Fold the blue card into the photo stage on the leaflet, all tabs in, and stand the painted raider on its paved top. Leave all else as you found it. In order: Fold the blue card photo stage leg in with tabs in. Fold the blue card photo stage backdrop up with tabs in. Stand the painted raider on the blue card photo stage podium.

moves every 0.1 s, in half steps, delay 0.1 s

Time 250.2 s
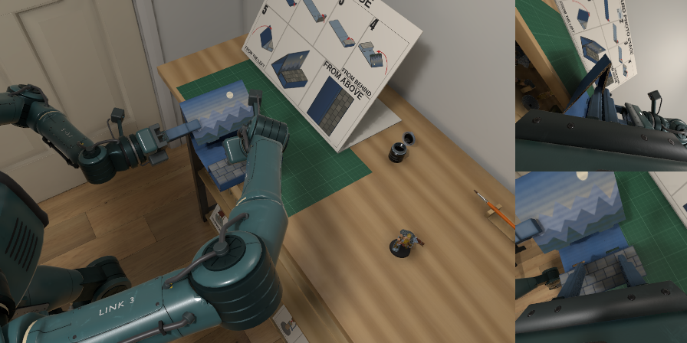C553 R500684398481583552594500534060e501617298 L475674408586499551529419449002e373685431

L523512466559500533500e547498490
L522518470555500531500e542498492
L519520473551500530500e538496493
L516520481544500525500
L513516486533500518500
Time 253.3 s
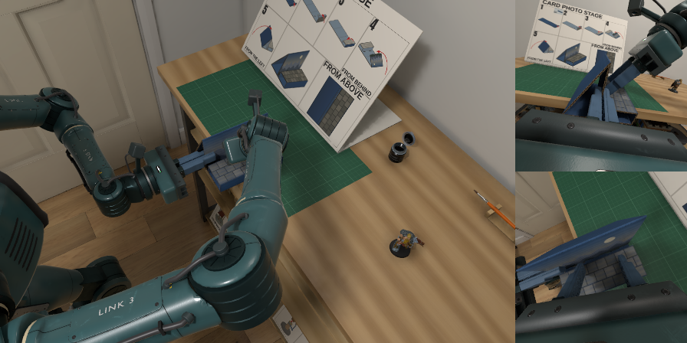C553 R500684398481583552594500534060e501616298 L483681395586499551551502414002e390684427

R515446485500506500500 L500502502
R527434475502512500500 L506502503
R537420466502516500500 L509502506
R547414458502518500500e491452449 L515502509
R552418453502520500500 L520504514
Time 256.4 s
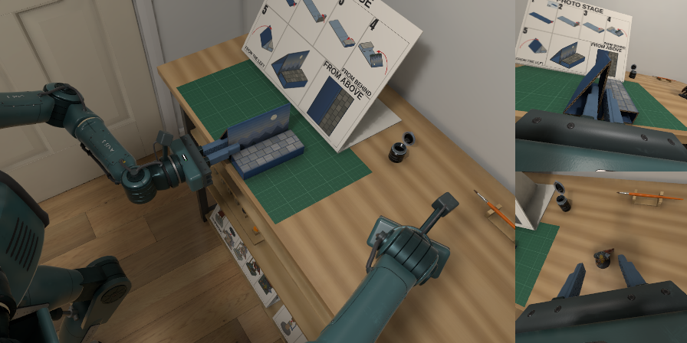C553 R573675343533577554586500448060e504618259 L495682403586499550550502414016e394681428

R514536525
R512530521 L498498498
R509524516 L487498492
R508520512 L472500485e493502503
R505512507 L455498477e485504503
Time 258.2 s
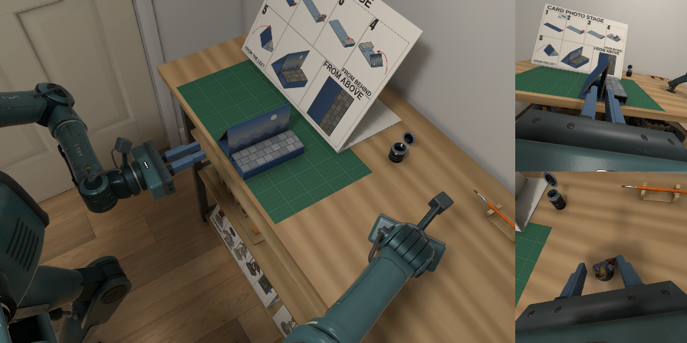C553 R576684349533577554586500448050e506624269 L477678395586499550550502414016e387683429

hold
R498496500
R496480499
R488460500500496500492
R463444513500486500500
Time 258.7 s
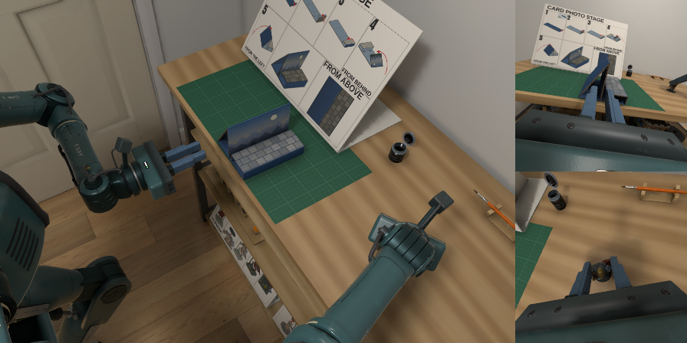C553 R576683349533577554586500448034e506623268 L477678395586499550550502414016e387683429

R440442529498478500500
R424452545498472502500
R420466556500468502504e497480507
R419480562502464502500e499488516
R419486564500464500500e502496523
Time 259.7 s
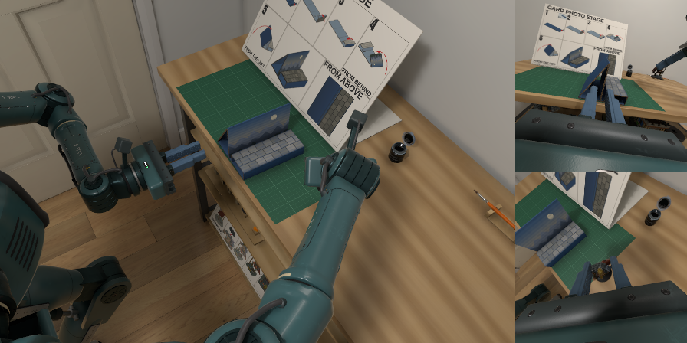C553 R539667376501578563600500499033e505616275 L477678395586499550550502414016e387683429

R424510571502466502500
R428514570502468500500
R432516567500472500500
R446516559500476500500
R459516547500482500500
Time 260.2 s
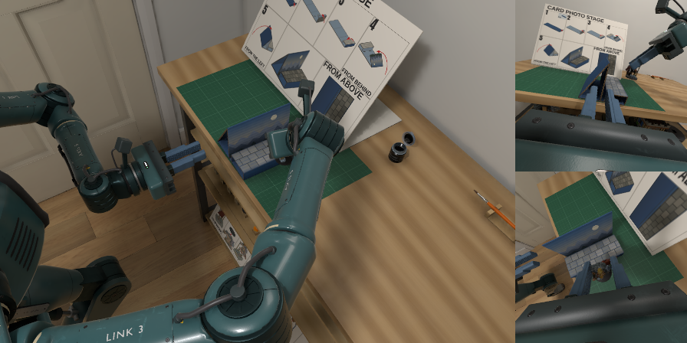C553 R519670395481578560596500529033e504621292 L477678395586499550550502414016e387683429

R471516537500486500500
R478514528500490500500
R489508516
hold
R500500500
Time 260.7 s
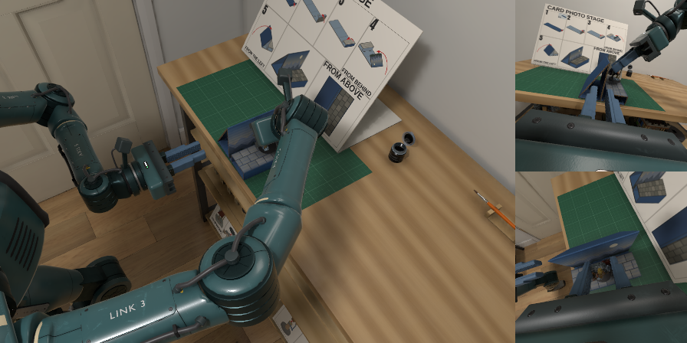C553 R511674404474578557591501541033e502625302 L477678395586499550550502414016e387683429

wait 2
R500508498
R500516498
R500518500
R500514500
hold
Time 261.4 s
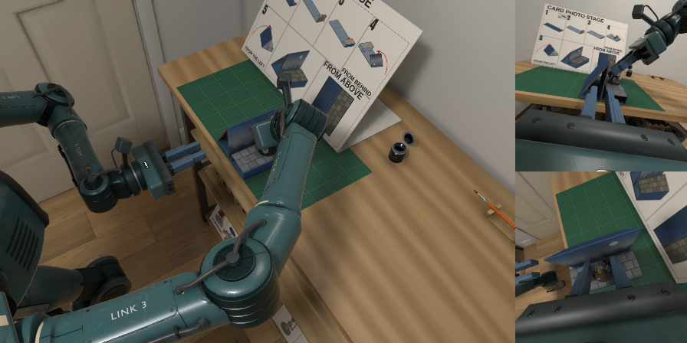C553 R511677404474578558591501540033e502627302 L477678395586499550550502414016e387683429

hold
R500502500500500500524 L500500500500500500540
L500500500500500500540
R500500500 L500500500500500500540
R500496500
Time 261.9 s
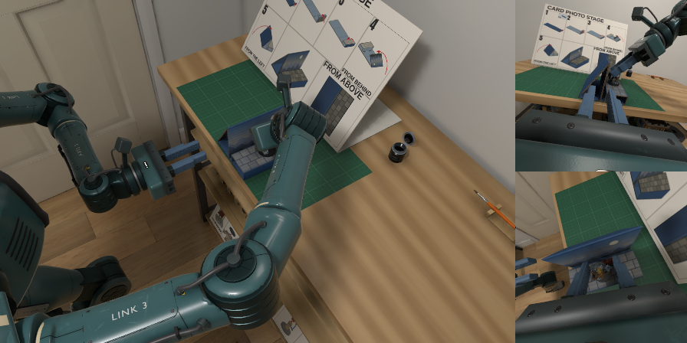C553 R511677404474577558591500540046e502627301 L477678395586499550550502414027e387683429

R503486493e501484496
R507474483
R513460472
R517450465
R517442465
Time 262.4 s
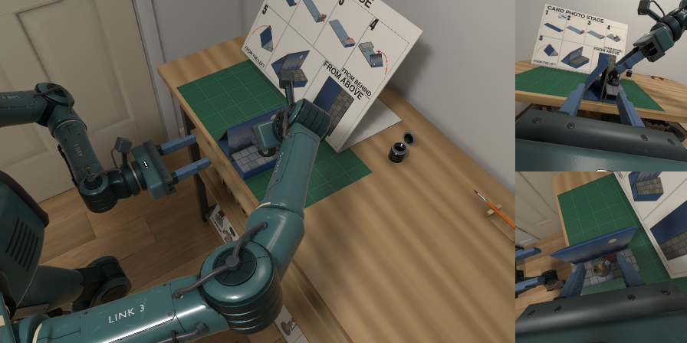C553 R513672400474577558591500540057e503623298 L477678395586499550550502414058e387683429

R517440465
R515442466
R514446470
R510464481
hold
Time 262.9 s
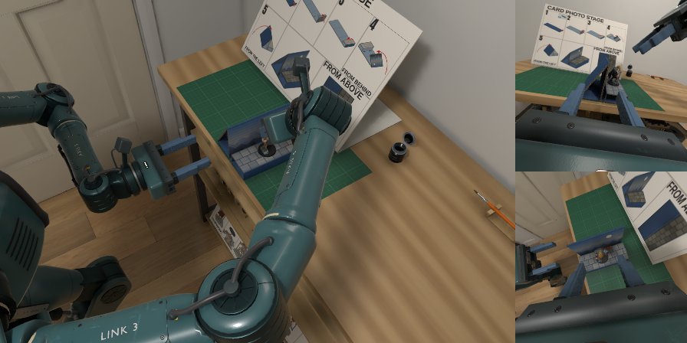C553 R517656391474577558591500541057e503616290 L477678395586499550550502414058e387683429

hold
hold
hold
hold
hold
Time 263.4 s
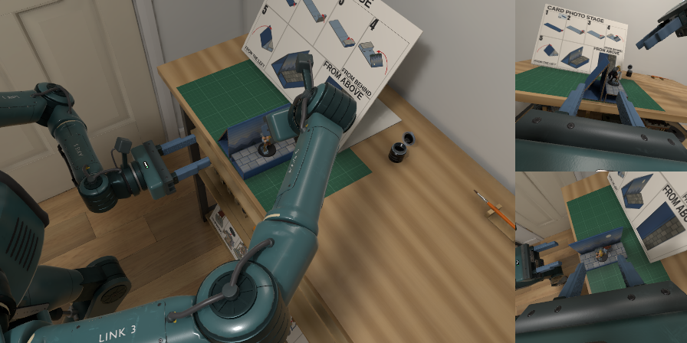C553 R517655390474577558591500541057e503616289 L477678395586499550550502414058e387683429

hold
hold
hold
hold
hold
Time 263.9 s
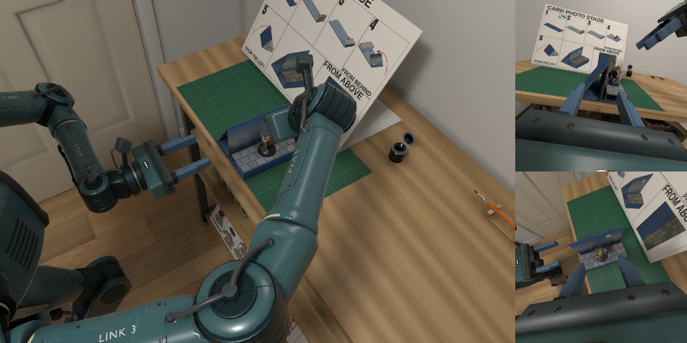C553 R517655390474577558591500541057e503616289 L477678395586499550550502414058e387683429

done
